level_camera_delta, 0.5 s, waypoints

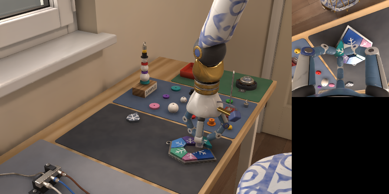R 143 518 733, 0 100 0, -98 0 -18, 20, tips 0 -21 133, 16 8 132, -14 8 132. Base. Camera 1322, 0 47 88, 100 1 0

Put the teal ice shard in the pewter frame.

R495503502505500488485t500506496i498497498m501498499
